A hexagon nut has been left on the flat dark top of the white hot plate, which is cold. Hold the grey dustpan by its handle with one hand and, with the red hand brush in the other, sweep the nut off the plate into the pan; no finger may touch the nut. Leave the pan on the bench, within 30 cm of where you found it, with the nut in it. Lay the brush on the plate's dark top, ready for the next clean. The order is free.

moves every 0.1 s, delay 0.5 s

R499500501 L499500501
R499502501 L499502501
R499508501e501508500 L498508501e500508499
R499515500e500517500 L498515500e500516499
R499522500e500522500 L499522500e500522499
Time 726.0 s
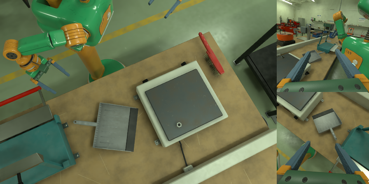C574 R418716317538590479445504417080e444664344 L520705400440507420421477557080e511714469

R499527500e501522499 L499526500e500524500
R499525501e501522499 L499525501e500523500
R499522501e501522499 L499522501e500521500
R499520501e501521500 L499520501e500520499
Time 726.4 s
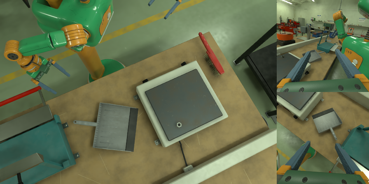C574 R417719317537590479445504417080e444665344 L520708400440507420421477558080e511715469

R499521501e501521500 L498521501e500521499
R499520501e500521500 L499520501e500521499
R499520500e500521500 L499520501e500520499
R499520500e500521500 L499520500e500520499
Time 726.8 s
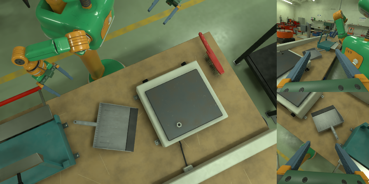C574 R418729317537590479445504417080e444674344 L520718400440506420421477557080e511725469

R499517501e500520501 L499516500e501519499
R499510501e500516502 L499510501e501513498
L498503501
hold
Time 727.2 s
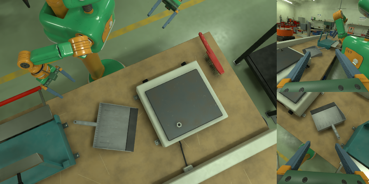C574 R417738317537590479445504417080e444683344 L520727400440506420421477557080e511734469

hold
hold
hold
R499502499 L503503501501498499500
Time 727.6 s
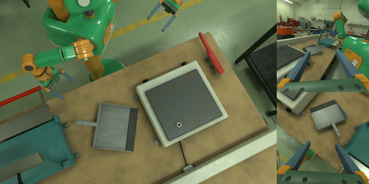C574 R418744317537590479445504417080e444691344 L520733400440507420422477557080e511741469

R500504497499499499500 L507505502502496498500
R500506495499498498500 L513508504503492497500
R501507494499497498497 L519512505505488496500
R501510492499496497500 L523515506506485495500
R502513488498495496500 L526516507507484494496
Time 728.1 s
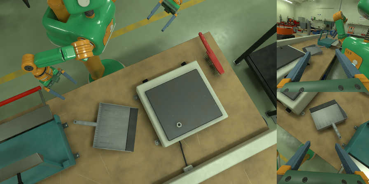C574 R418744317537590479445504417080e444691344 L520733400440507420421477557080e511741469

R503516485497494495500 L527517507507483494500
R503518483497493495494 L528517507507483494500
R503519483497492495500 L527517507507483494500
R503519482497492495496 L527517507507483494497
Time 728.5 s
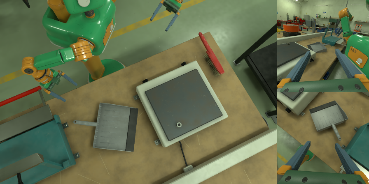C574 R418746315540589479447504415077e442691343 L525736401449513415415478547080e510741471

R503519482497493495500 L527516508507483494500
R502519482497493495496e488512481 L527516509507483495500
R503519483497493495500e488515480 L527516509507483494500
R503519483496493495496e489516480 L527516509507483494497
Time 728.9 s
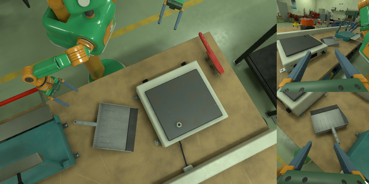C574 R420752309548586481455505411071e438693338 L537743404472525407405481524076e508740477

R503519482496493495500e489519480 L527515510507483494500
R502519482497493495496e489521480 L527515510507484494500
R502520482497493495500e488521483 L527515510507484494500
R503520482497493495500e488522485 L527515511507483494495
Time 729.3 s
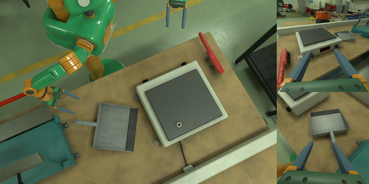C574 R421761301556581484467505406063e431696331 L549750407498536407401488498073e505740482

R504520484497494496500e490521487 L527515512507483494500
R505521486497496497500e493520488 L529516512507483494500
R505520490498497498500 L530517512507483494500
R505518494498498499500 L531519512507483495500
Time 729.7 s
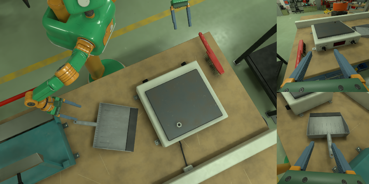C574 R423769293564576488478504403055e426704323 L560757411523545414404497473070e502740485

R505514497499499499500e502510495 L531522509506485495500
R504511500e504509495 L528525504505487496500
R503508500499500500500 L520522500503491497500
R502505501 L511515499502495498500
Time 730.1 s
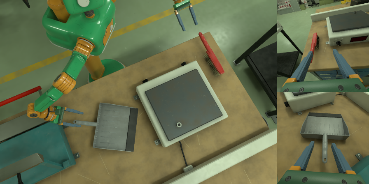C574 R426778286570571492487501401055e422714317 L573764416546551427413509451065e502740485

R500502501 L504508500
R499500501500500500500
hold
hold
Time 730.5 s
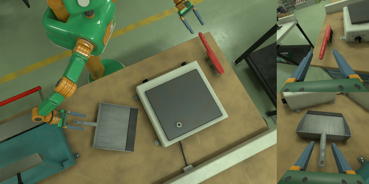C574 R428785284572569493490501401055e422719314 L585774419564553444427520435065e505740481

hold
hold
R499499502 L499500502
hold
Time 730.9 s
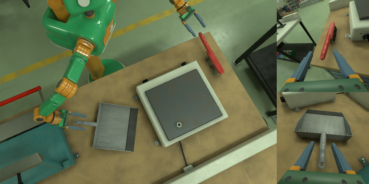C574 R429786284572569493490500401055e422719314 L589778418567553448430523432065e507741478

R499499502 L499500502
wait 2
R500502501 L503504499500500500497
R502504500500500500497 L507508496
R505507500 L513514492
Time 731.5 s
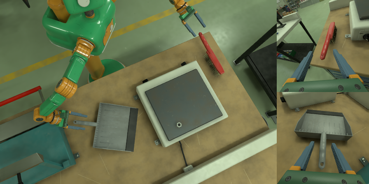C574 R429786284572569493490500401055e422719314 L589778418567553448430523432065e507741478

R508510500500500500497 L517518490500500500494
R510513500 L518520489
R511515499 L516519489499500501493
R511516499 L504514488497501504500
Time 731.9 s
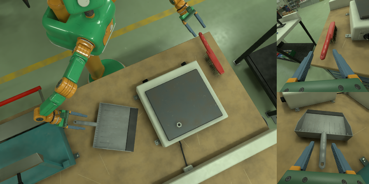C574 R429786284572569493490500401055e422719314 L589779418567553448430523432062e507742478

R510515500500500500496 L491508487495503508489
R509514500 L484504486494505511500
R508512500 L482503486493505511489
R506508500 L485501489494504508500
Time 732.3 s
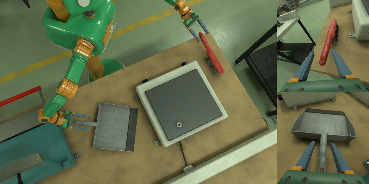C574 R433791283572569493490500401051e423720314 L597787413566553448429522433049e511746468

R503504501 L490500494497503505500
R501502501 L495500498
L498500500499500501500
hold
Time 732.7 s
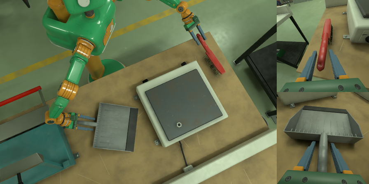C574 R438798283572569493490500401047e423722313 L593790407557557440424508436029e513749462

R500500501500500500460 L499500501500500500473
R500500501500500500460
R500500501499500499460
hold
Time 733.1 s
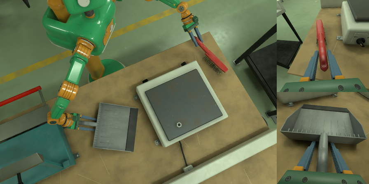C574 R439800282572569493490500401047e423723312 L590790404551557436422500438027e513750461

hold
hold
R500495501 L498494499
R500490501 L496487497
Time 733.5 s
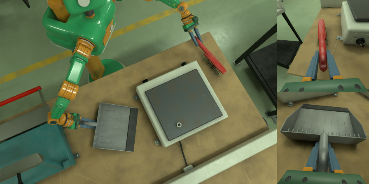C574 R439800282571570492489500401022e423723312 L590790404551558436422500438022e513750461

R500483501 L493475492499501499500
R500477502 L489464487498502499500
R501468502500499499500 L484457482498502499500
R501462501 L481455476498503499500
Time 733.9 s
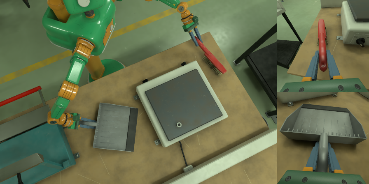C574 R439800282571570492489500401022e423723312 L590790404551558436422500438022e513750461

R502460501 L479457472498504499500
R504460500e507481511 L478461468498504499500
R506460500500499499500e506482512 L476466465498503499500
R509461500500498499500 L473472463498504499500
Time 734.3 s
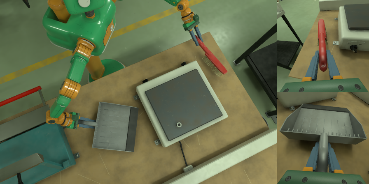C574 R439792282571570492489500401022e425719314 L587779399550559436421500438022e513744463

R517467499500496499500 L471480460498505499500e500486481
R527475498500494499500 L470489458497505499500e500490480
R534485496499493499500 L469495456498505499500e499493477
R538494495499493499500 L469498456498505500500e499495472
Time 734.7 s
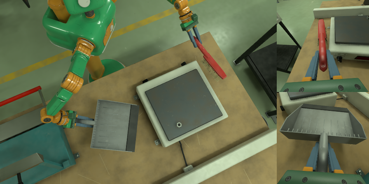C574 R441775282571570493490500400022e430711318 L579762386547559435419500441022e513735461

R539498495500492499500 L469499456498505500500
R538499495500492499500 L469499456498505500500
R537499496499493499500 L468499457498505500500
R536500496499493499500 L468500457498504500500
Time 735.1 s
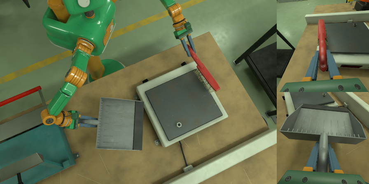C574 R449763281570572498497500400022e435706322 L568755369545558432416501446022e513728453

R531502497500494499500 L472502461498504499500
R524505498500495498500 L475505466498504499500
R516506499500497498500 L482505477
R508505500 L489504488499502500500
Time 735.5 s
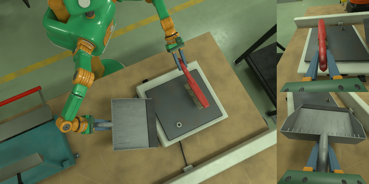C574 R466762278568573506508501400022e442708322 L556756349540559430413500451022e512726440

L495502496
hold
hold
L499499502498500499500
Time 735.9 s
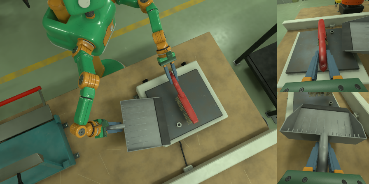C574 R479764276567573512517501401022e446713320 L545757332537558427411500455022e507726426

R499499502500499498500
hold
hold
L498498503
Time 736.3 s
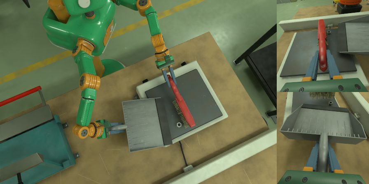C574 R480765276567573512517500401022e447714320 L543758330535559427410500456022e505727422

L498498503498500499500
R499498504
R499498504
hold
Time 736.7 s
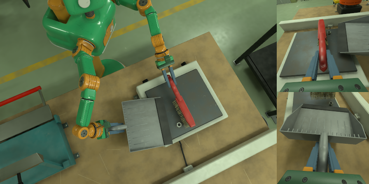C574 R480766276568572513518500402022e447715319 L544759329536558427410500456022e506727422

hold
R499504503500501499500 L501505501499499500500
R498510503 L502511500
R499513503499500499500e500504498 L497514498499499499500
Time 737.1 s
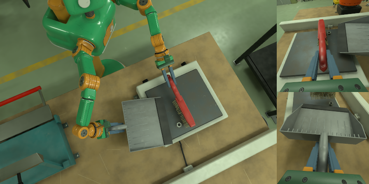C574 R480765276568572513518500402022e447714319 L543758330536557426410500456022e506727423

R499513502e498505497 L490512495499499499500
R498511502 L482507493
R498508503 L476501492499501500500
R498503503500501499500 L476499492499504500500
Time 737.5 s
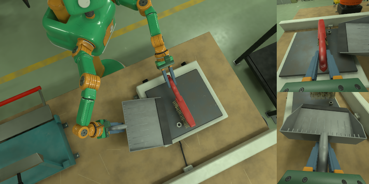C574 R480767276568572512517500401022e447714319 L544760329536558427410500455022e506728422

R498500503500501501500 L480499494499507500500
L489499497499511500500
R500500502 L495498499499514500500
L492497499499514499500
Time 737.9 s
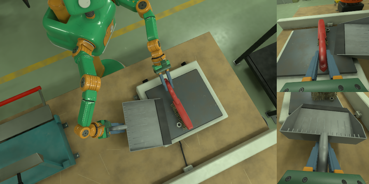C574 R480773276569572512517499402022e447716319 L540765326538558427411500454022e505729420

L485496497499511499500
L476496496499507499500
L471496497500505500500
L468498498
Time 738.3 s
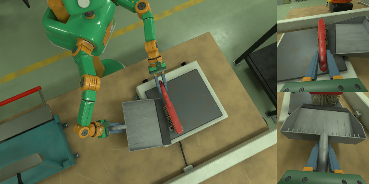C574 R480773276569571511516499401022e447716319 L533765323525558422405499469022e505731419

L471496498499502501500
L477491500
L486482500
L496478501
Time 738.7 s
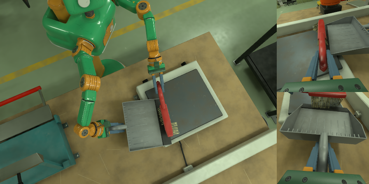C574 R480773276569571511516499401022e447716319 L526763321518557420402501478022e505732419

L503480502
L504488502
L502495502
L500498502
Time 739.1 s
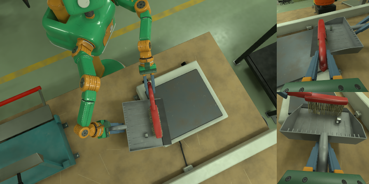C574 R480773276569571511517499401022e447716319 L515759320516558420402500481022e503727419

hold
hold
hold
R496495501500501501500 L504498502499499499500
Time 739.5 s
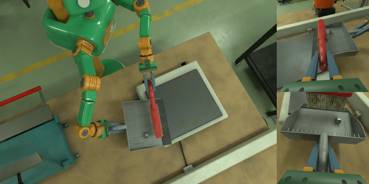C574 R480773276569571511516499401022e447716319 L516754320515558420402500481022e502725419

R491490500500503501500 L511496504499498499500
R483483497500506500500 L521493507498495500500
R473479495500510499500 L530491509498491500500
R460485492500514498500 L530493510498487499500
R452497489500517498500 L526496510499484499500
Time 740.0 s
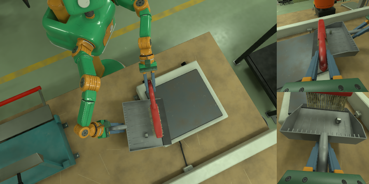C574 R480773276569571511516499401022e447716319 L517754320515558420402500481022e502725419

R449512487500518498500e477502493 L521499510499483499500
R451524488500518499500e477507491 L516500510499484500500
R458536491500515499500 L513501509498484500500
R465543493500512499500 L512503510499484500500e491495491
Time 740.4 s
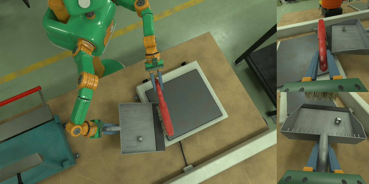C574 R471767274569573503505499400022e445712320 L527752322523558422404499472022e503725419

R473546495500509500500 L513510510499485499500e492498490
R479545497499507500500 L514516510499486499500
R486536499499505499500 L511523509499490500500
R491526501499503499500 L508525507499495500500
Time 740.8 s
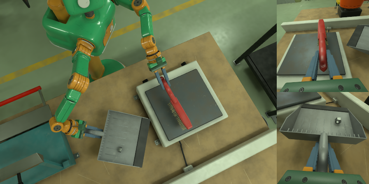C574 R451774268569571485479500402022e436711318 L536752325542558430415500448022e501722418

R495515501 L503520505
R497508502500501499500 L500512504499499499500
R498503502 L498505503
L498502502500500500500
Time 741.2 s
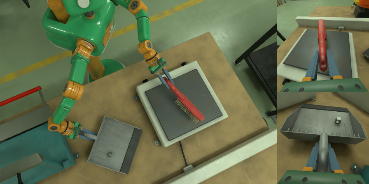C574 R441793265566571477467500406022e429721313 L542757329558557442429500430022e498721415

hold
hold
R500501501500500501533 L499502502502500501533
hold
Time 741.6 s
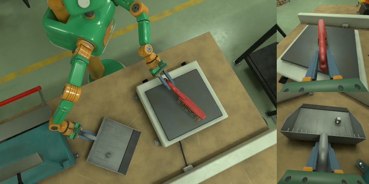C574 R439800264567570475465500406022e425726311 L544765330560556443431500427022e499725414

hold
hold
R500498502 L499498502
R497494503 L497494504
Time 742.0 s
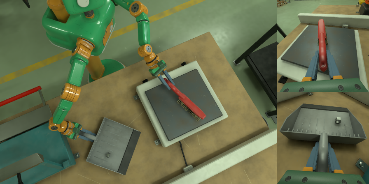C574 R439800264567570475465500406025e425727311 L544765330560556443431500428022e499725414

R494487504 L494488508
R488475506 L488478513
R483465508 L485469517
R482459508 L484464518
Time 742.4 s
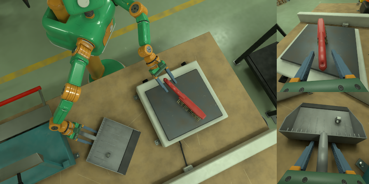C574 R439800264566571475465499406055e425726311 L544766330559558444431501428055e498725414

R484460507 L485465516
R489470505e497489505 L489473511
R494481503 L493483507
R497491502 L496492504
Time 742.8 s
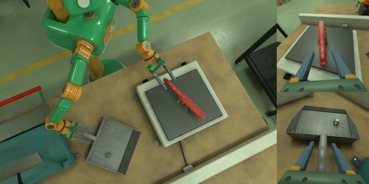C574 R435793266566571475465499406055e426724312 L540759333559558444431500428055e499721417

hold
hold
hold
hold
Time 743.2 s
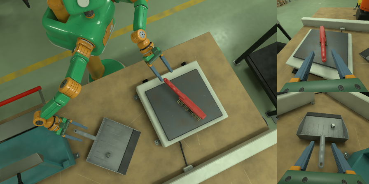C574 R429778268566571475465499406055e427718314 L535746338559558444431500428055e498712423

hold
hold
R500500501
hold
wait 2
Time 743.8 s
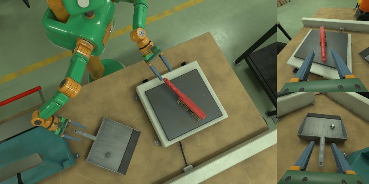C574 R429777268566571475465500406055e426717314 L535744339559558444431500428055e498711424

hold
hold
hold
hold
hold
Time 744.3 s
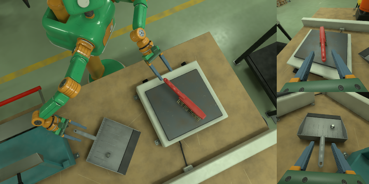C574 R429777268566571475465500406055e426717314 L535745339559558444431500428055e498711424

hold
hold
hold
hold
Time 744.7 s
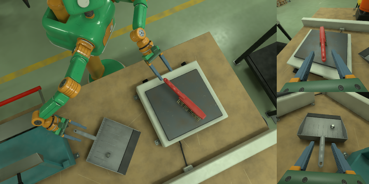C574 R429777268566571475465500406055e426717314 L535745339559558444431500428055e498711424

done
